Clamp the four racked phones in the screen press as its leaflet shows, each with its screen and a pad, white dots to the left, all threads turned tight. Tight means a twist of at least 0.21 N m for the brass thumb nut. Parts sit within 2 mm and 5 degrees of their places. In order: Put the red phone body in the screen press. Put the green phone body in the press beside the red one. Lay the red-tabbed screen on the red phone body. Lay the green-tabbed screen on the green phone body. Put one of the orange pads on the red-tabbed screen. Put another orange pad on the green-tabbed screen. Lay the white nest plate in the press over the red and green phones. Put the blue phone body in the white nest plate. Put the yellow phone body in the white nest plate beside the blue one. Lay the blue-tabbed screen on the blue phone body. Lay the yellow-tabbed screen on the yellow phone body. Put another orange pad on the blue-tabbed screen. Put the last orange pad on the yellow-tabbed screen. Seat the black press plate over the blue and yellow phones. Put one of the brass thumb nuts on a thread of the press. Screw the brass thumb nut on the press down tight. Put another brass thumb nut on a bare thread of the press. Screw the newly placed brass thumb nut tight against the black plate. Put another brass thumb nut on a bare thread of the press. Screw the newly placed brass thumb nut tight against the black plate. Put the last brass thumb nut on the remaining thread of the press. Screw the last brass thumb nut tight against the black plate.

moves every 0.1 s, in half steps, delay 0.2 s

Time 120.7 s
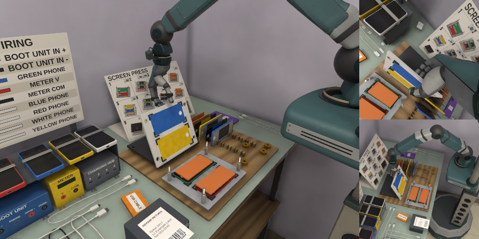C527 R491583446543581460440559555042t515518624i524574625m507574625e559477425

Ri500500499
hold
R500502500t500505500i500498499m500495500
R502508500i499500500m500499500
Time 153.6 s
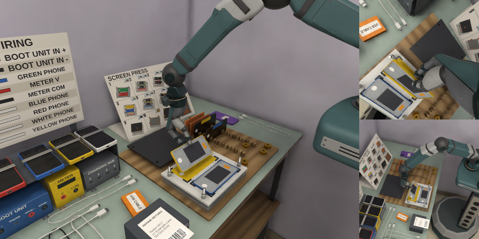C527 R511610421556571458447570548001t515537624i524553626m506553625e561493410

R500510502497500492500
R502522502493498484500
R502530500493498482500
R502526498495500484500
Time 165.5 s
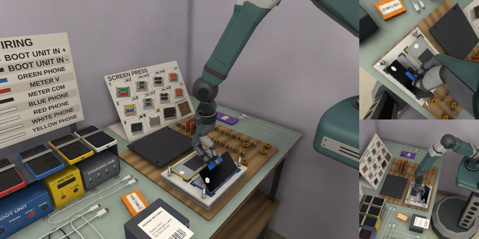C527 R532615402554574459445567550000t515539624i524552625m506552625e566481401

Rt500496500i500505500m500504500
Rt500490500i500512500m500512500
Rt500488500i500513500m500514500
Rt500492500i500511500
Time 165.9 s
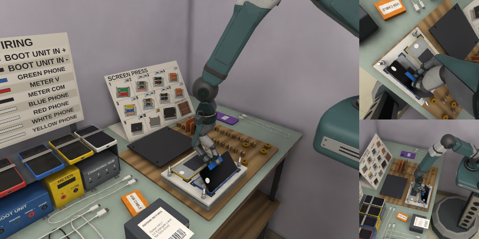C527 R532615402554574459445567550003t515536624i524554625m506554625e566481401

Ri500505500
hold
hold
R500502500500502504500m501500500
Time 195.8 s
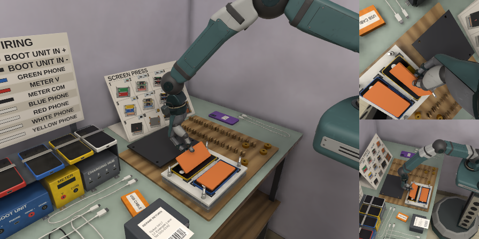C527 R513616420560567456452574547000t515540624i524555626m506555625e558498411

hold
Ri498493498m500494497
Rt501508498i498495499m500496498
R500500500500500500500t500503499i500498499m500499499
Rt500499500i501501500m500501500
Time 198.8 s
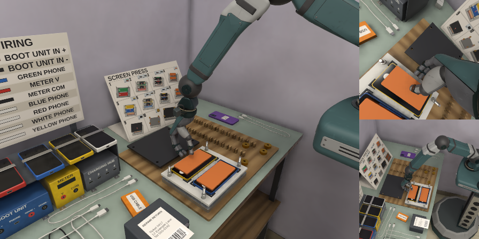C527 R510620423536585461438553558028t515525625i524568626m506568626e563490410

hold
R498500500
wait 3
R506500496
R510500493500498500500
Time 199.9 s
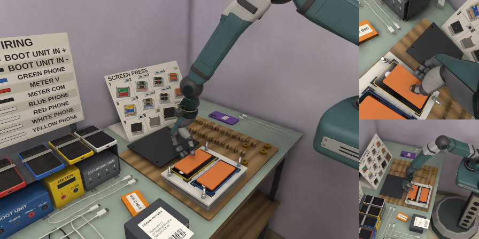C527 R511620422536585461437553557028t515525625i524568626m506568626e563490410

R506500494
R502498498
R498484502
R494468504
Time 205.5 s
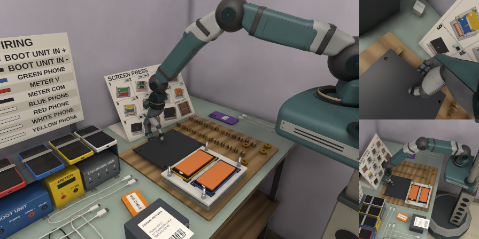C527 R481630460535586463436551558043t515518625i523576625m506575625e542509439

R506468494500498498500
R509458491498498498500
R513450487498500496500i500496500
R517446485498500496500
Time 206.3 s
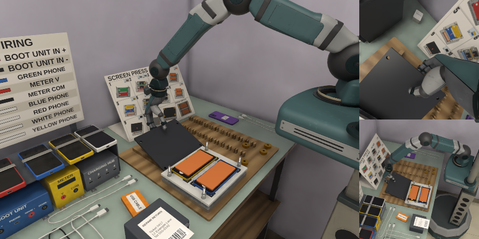C527 R485615457538584462437554556043t515518625i524576626m506576626e546496436

R528456474498498494500
R528458472i500497500
R532460470498500496500
R534462470498500496500
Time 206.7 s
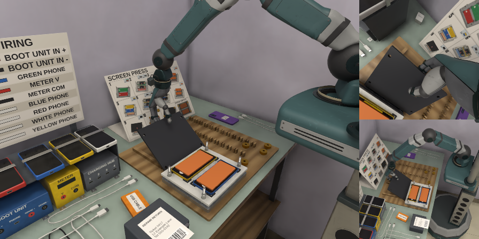C527 R490605452540583461439556555042t515518625i523575625m506575625e550487432

R536466469498498494500
R532470472i500498500
R521482481
Ri500499500
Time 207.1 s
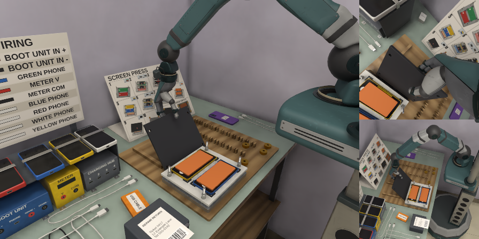C527 R497597446543581460440558554041t515518625i524574625m506575625e556478429

hold
hold
Ri500500499
Rt500506500i500499500m500496501
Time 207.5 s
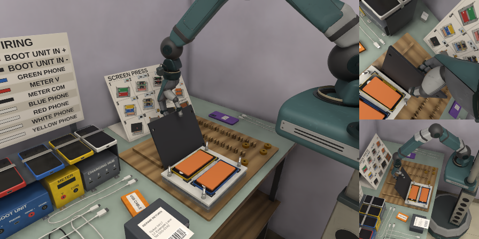C527 R500595443543581460440559554041t515518625i524574625m506575625e557476427

R504504498500500498500i500499500m500496500
R504508496t500506500i500501500m500501500
R504508496t500505500i500501500m500502500
Rt500505500
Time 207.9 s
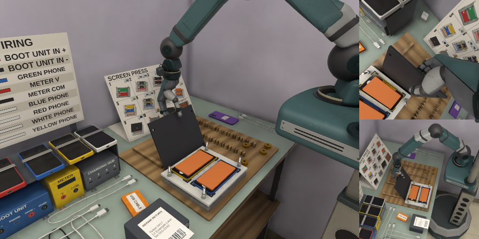C527 R500595443544580460440559554036t515522625i524574625m506573626e557476427

Rt500505500
Rt500505500
Rt500505500
Rt500504500
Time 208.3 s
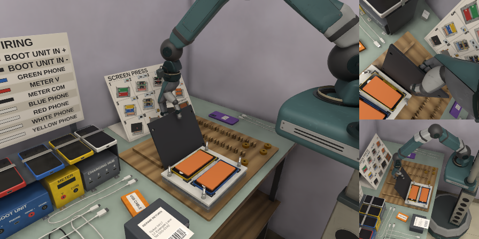C527 R500596443544580460440560554033t515528625i524576625m506575626e557476427

Rt500505500
Rt500505500
Rt500505500
Rt500505500
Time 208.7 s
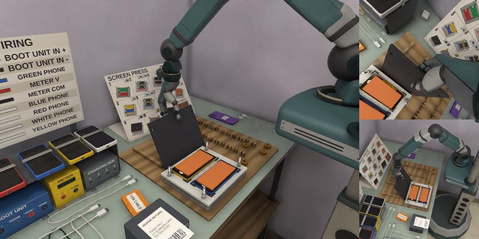C527 R500596443544580460440560554027t515533625i524576625m506576626e557476427

Rt500505500
Rt500505500
Rt500504498i500497500m500496499
Rt501512495i499492499m500492498
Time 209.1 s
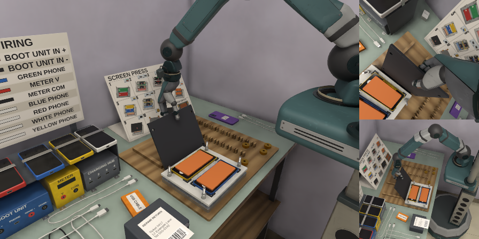C527 R500596443544580460440560554021t515539625i524576625m506576626e557476427

Rt502521489i499487497m500487496
Rt503524487i498486496m499486495
Rt503518490i499489497
Ri499488497m499488496
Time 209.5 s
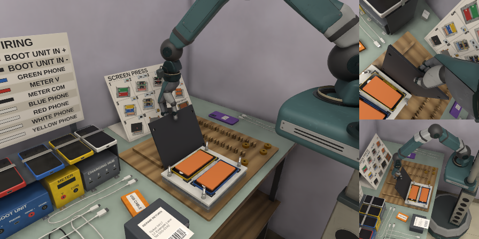C527 R500596443544580460441560554005t516550621i524570625m507570624e557476427

Rt503518490
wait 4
R500496500
hold
hold
hold
R496484504
R493472509
R491462511
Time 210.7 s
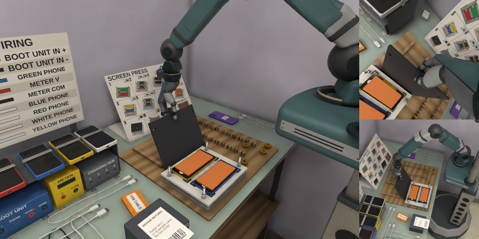C527 R500596443544580460440560554003t516551621i524569624m506569624e557476427

R493452509
R496438504
R500426500t502520489i498488497
R508424493
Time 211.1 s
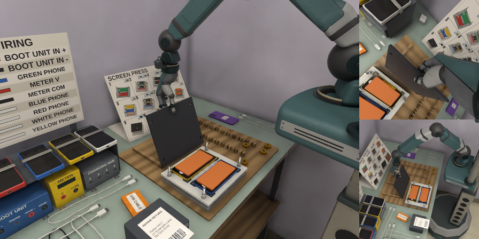C527 R498588444544580460440559554004t516550621i524569624m506568624e559474427

R513426485
R528446468
R541466449500502498500
R550486436
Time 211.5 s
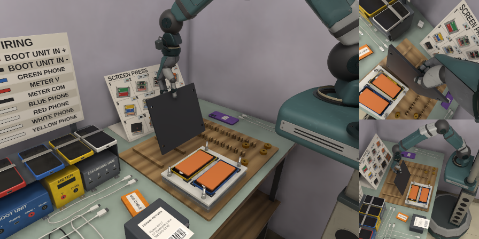C527 R500573442544581460440559554004t516550621i523569624m506568624e566467424

R552494434500502498500
R554498434
R554500434
R553500432
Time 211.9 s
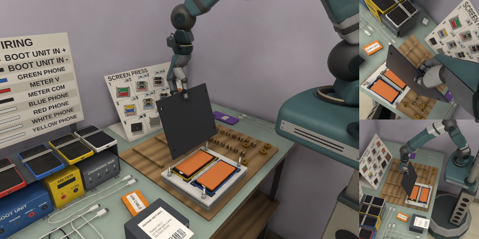C527 R510571429543580459441560555004t516550621i523569624m506568624e575460417

R553500432500498498500
R554500434
R554500434500496498500
R550498436500494500500
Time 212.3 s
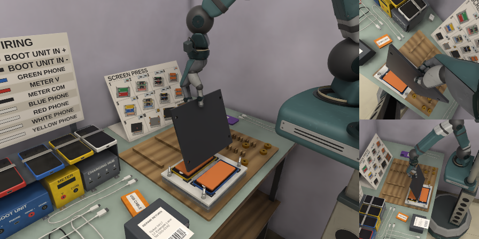C527 R522571415544580459441560554004t516550621i523569624m506568624e583455411

R544498445500494500500
R526498466
R509498487t501520489
hold
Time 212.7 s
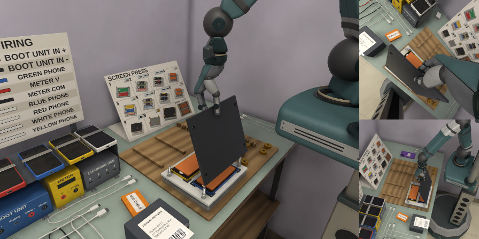C527 R532572403545580461439559552004t516550621i523569624m506568624e592452406

R498498502500500498500
hold
R500500500
R494516500500498498500
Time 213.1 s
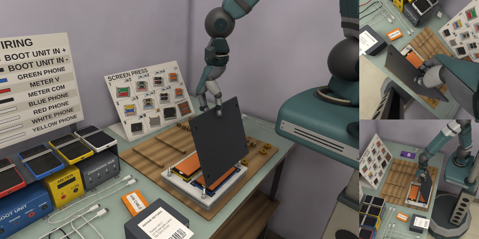C527 R532572402545580461439560552004t515550621i523569624m506568624e593452406

R490530501500494498500
R488534503
R487528509
R477524522
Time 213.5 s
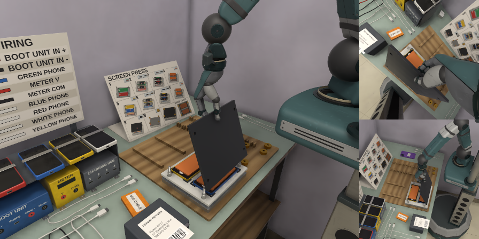C527 R531576402547580462439561550004t515550621i523569624m506569624e588453406

R466524534
R461528539
R462532537
R466536534
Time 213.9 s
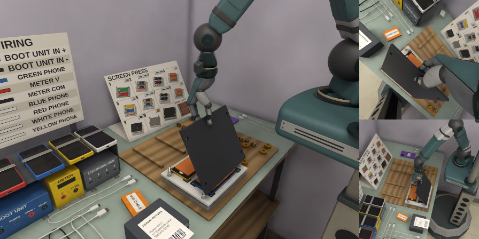C527 R525582407547579462439561550003t515551621i523569625m506569624e580456408

R468540532i499486496m500487495
R470544532
R472548528t501516492
R476550524
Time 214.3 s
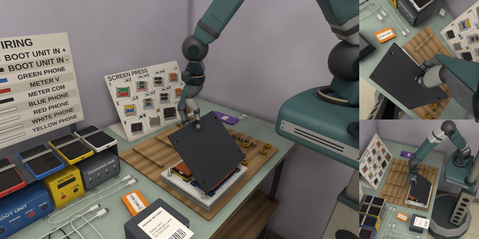C527 R518590414548579462439561550001t515553620i523570625m506569625e570462412

R479548519
R489530513500500504500
hold
hold
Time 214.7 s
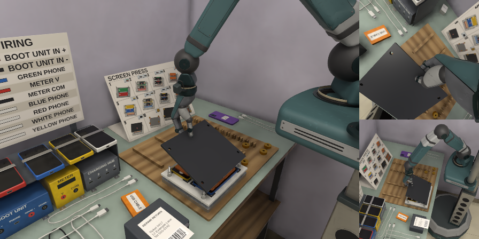C527 R514600419548579462439562550002t515553620i523571625m506569625e561470416

hold
R504504498502500506500
R508506493503500508500
R511506489
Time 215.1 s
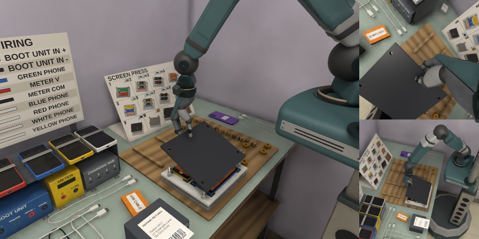C527 R514601419548579462439562550002t515553620i523571625m506569625e560470416

R511504489t502515492i499483496m500486493
R509506491
R508506493
hold
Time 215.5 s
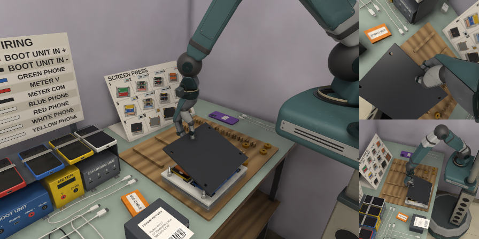C527 R516602417547579462439561551002t515553620i524572625m507569625e560470415

hold
hold
R502502498503502508500
R504504498503504508500t502514493
hold
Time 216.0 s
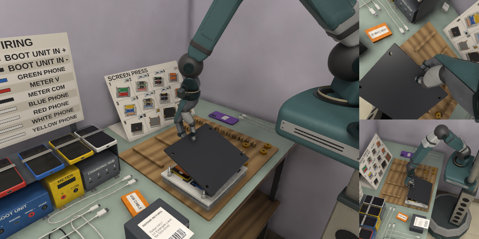C527 R516602416547579462439561551002t515553620i524571625m507569625e560470415

hold
R500502500
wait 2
R500502500500502506500
R498500500t503514493m499486493
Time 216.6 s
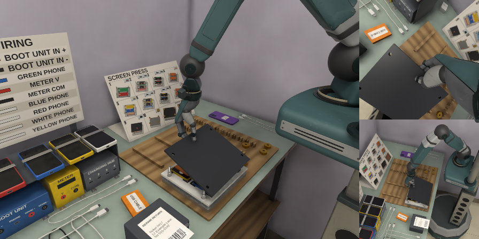C527 R517602416545580461439560552002t515553620i524571625m507569625e561469415

R498500500500502504500
hold
hold
R498502502500502506500
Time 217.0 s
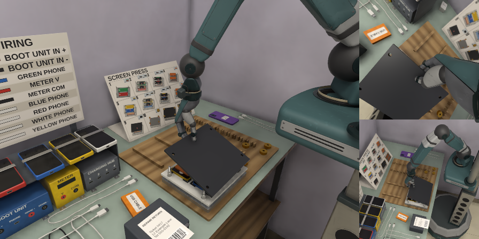C527 R516602416545580460440560553002t515552620i524571625m507569625e561469415

hold
hold
Rt505514493
hold
hold
R498500502500504504500
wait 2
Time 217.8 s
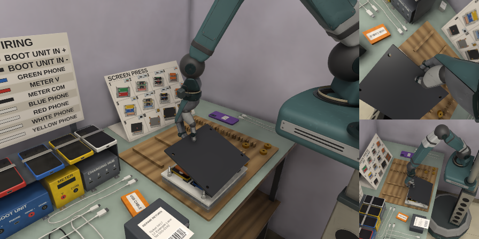C527 R516602416545580460440560553002t515552620i524571625m507568625e561469415

hold
Rm499485492
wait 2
R496500498500502504500
R496500494
R496500494
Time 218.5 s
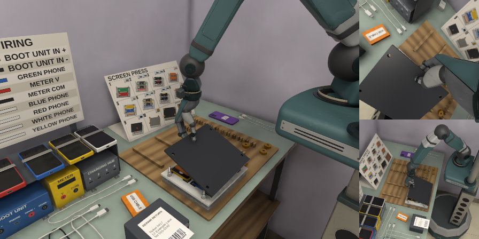C527 R516602416544580459441560554002t515552620i524570625m506568625e561469415

hold
hold
Rt506514494
hold
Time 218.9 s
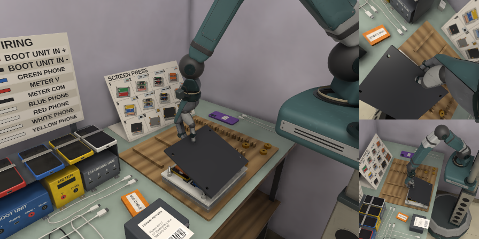C527 R516603415544580459442560555002t515552620i524570625m506569625e560470414

hold
R498498504
R499498508
R499496508
R499496508t507514493i497486496
hold
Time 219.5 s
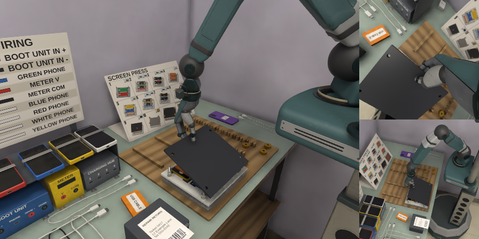C527 R516603416544580459442560555002t515552621i524570625m506569625e560470415

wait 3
R498498502t503507497i499492499m500492496
Rt500499500i500499500m501500500
Rt500498500i500502500m500502500
Rt500496500i500503500m500504500
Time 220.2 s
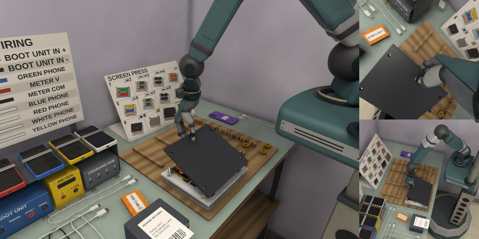C527 R516603416544580459442560555003t515552621i523570625m506569625e560470415

Rt500481502i500510500m499509499
Rt501466503i500522500m499519499
Rt500467503i500523499m499522498
Rt500478501i500519498m500518498
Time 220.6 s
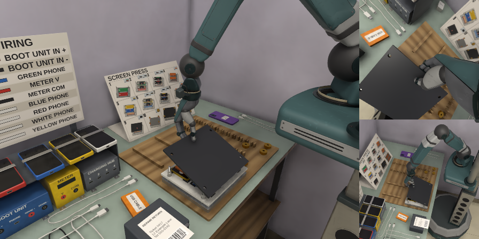C527 R515602417543581459441559555016t515545621i523577625m507575626e561469415

R500498500i500510498m500510498
Rt500496500i500503499
Rt500498500i500492501m500499500
Ri500487502m501496501
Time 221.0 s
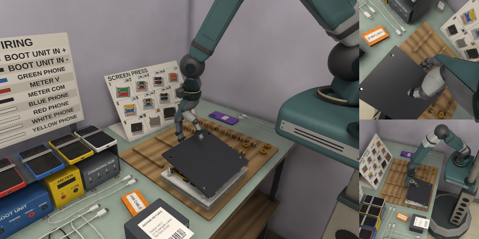C527 R516602417543581459441559555073t515513624i524603624m506599624e561469415

Ri500486502m501494501
Ri500487501m501493501
Ri500487501m500494501
Ri500487501m500495501
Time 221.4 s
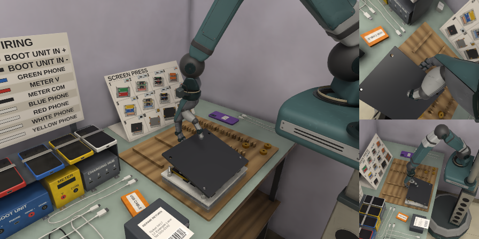C527 R515602417542581459441559555071t515511624i524597625m507597624e561469415

Ri500487501m500496501
Rm500496500
Ri500487500
Rm499497500
Ri499487500
hold
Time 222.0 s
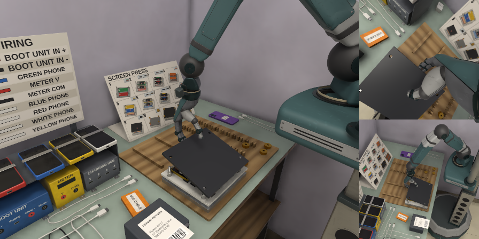C527 R515602417542581459441559555064t515511624i524590625m506590625e561469415

Ri499487501
hold
Rm500499500
Ri500486500
hold
hold
Rm501499500
Ri499486500
hold
hold
Rm500500499
Ri499485500
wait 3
Rm499500501
hold
hold
Ri500484500
hold
hold
Ri499484500m501498500
Rm501495499
Rm500494499
Rm500494500
hold
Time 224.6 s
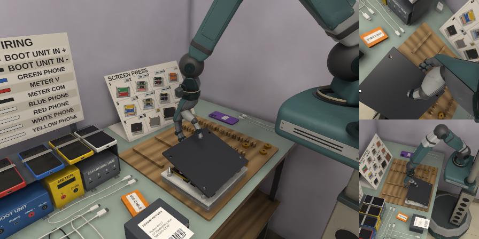C527 R514602417542581459441559555062t515511624i524588625m506588625e561469415

Rm500494500
hold
Ri499486499m500494499
R510500493m500493499
hold
R510498493m500493499
R508504495i499488500
R504518498500500500500i499489500m500493499
R502530500500500502500
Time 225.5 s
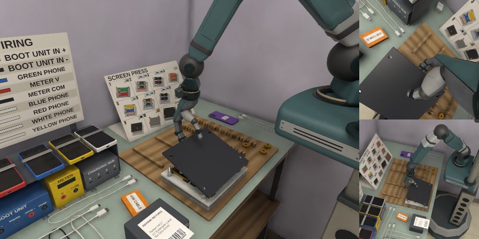C527 R514603417542581459441559555060t515511624i524586625m506585625e561470415

R500534504500502506500i500493500
R502534504503502508500i500497500m500501500
R502530502503502508500i500500501m500504501
R504528502502500506500i500501500
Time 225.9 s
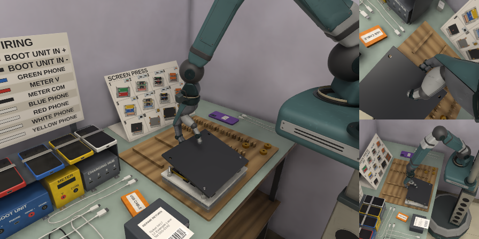C527 R514608418540582459440557556054t515511624i523580625m506579624e557473416

R502526502500500506500i500501500
R502524502500502506500i500502500m500501500
R504524502500502506500i500502500
R504522502500502506500i500503500
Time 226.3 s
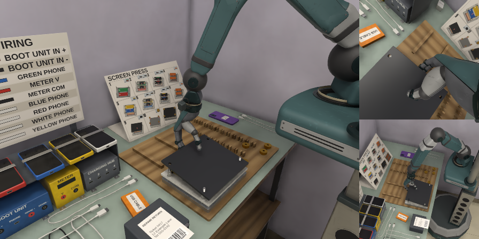C527 R514614418536584460438554557057t515511624i524583626m506583625e555476417

R502522502500500506500i500501500
R496516504500500504500i500498500
R491508509
R489502511500500502500
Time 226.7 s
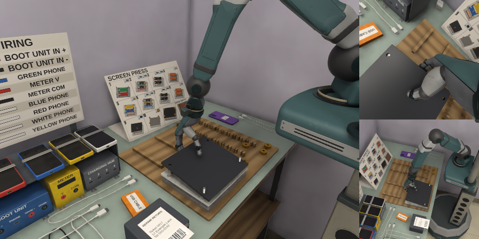C527 R514619418532586460436551558059t515511624i524586626m506583625e552478418

R489498513
R489482511
R492456507500500500500
R498436502
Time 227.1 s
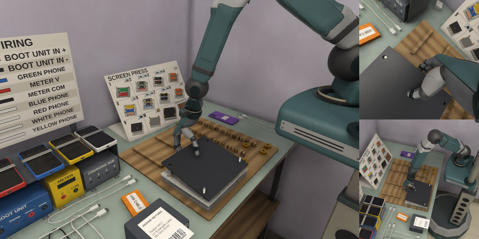C527 R512620421531586460436550558057t515511624i524583626m506583625e551480419

R502428498
R504444498
R502472498
hold
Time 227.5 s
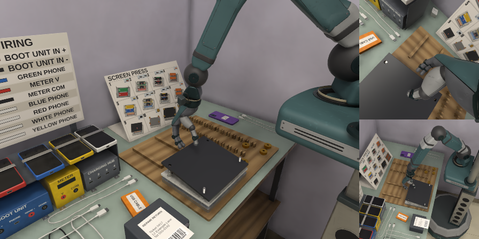C527 R511608421531586460436550558057t515511624i524583626m506583625e558472418

hold
hold
hold
hold
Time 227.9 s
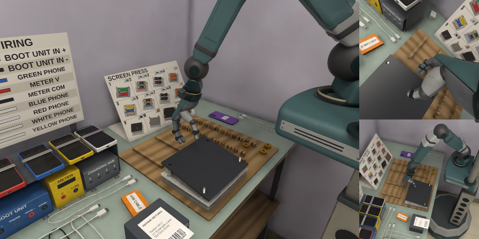C527 R511605421531586460436550558057t515511624i524583626m506583625e561470417

R500502500
hold
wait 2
R519508485501504510500
R536516469501506520500
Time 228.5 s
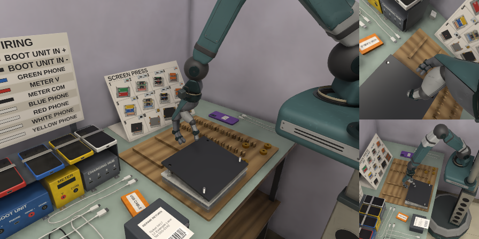C527 R511605421532586460436550558057t515511624i524583626m506583625e560470417

R534518472501506518500
R517518487501504510500
R504518496
R500516498
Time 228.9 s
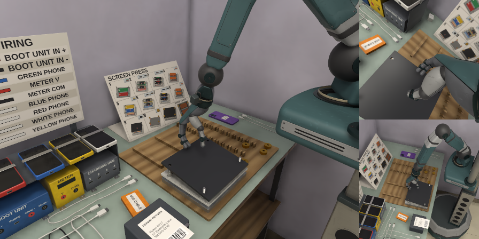C527 R517608416521589460433543561057t515511624i524583626m506583625e562468415

R500512500
R500516498m500503501
R500520498i500502500
R502522496i500504500m500506502
